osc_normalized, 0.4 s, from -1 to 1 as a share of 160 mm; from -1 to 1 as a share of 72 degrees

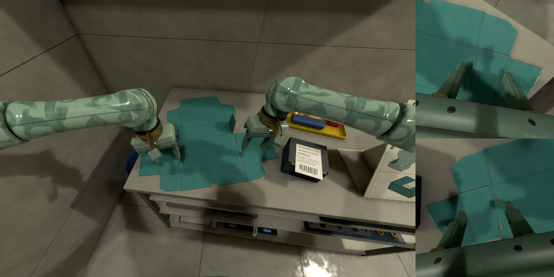R 535 -169 78, 0 15 -99, -12 98 15, 60. L 500 119 78, 2 -14 -99, -11 98 -14, 60. Base. Head -2 50. Camera 210 -3 513, 64 -2 -77, -3 -100 0

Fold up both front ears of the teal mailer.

[-0.222, -0.119, -0.280, -0.037, -0.003, -0.003, -0.10, -0.248, 0.063, -0.277, 0.033, 0.006, 0.000, -0.09, 0.000, 0.000, 0.000, 0.000, 0.000]
